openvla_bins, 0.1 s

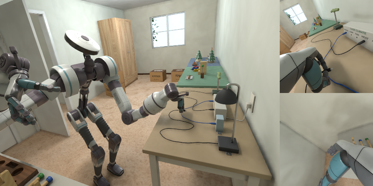R -354 36 538, 92 38 4, -27 72 -64, 119, tips 21 -14 152, 30 130 154, 6 130 155. L 333 144 1148, 27 92 28, -35 36 -87, 0, tips 24 -44 133, 28 -69 135, 9 -56 77. Base. Camera 609, -11 -93 -35

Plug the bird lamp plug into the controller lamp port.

128 128 128 128 128 128 255 128 128 128 128 128 128 128 128 128 141 122 138 128 127 128 0 128 127 128 128 129 128 128 128 128 128 128 128
